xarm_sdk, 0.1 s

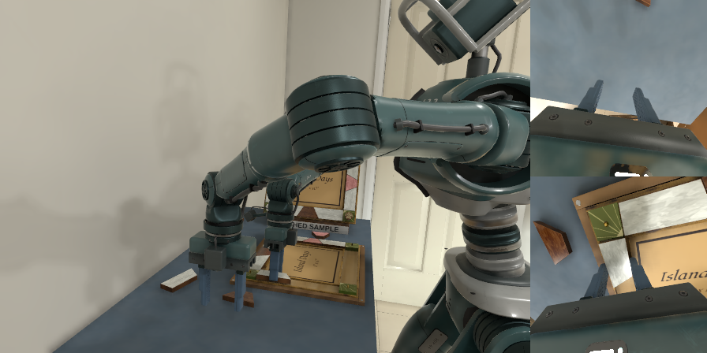R 420 -10 29, 0 12 -99, 0 -99 -12, 39. L 461 253 85, 0 0 -100, -100 0 0, 54. Base. Camera 237 835 430, 25 -95 -18, -97 -26 4
right.set_servo_cartesian([419.7, -10.0, 29.5, -173.2, -0.2, 0.1])
right.set_gripper_position(300)
left.set_servo_cartesian([461.2, 252.5, 84.9, -180.0, 0.0, -90.1])
left.set_gripper_position(416)
base.move(0.0, 0.0, 0.0)

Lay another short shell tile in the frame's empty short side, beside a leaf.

right.set_servo_cartesian([421.2, -9.2, 26.9, -177.9, -0.4, 0.2])
right.set_gripper_position(231)
left.set_servo_cartesian([461.3, 252.8, 84.6, -179.9, 0.0, -90.2])
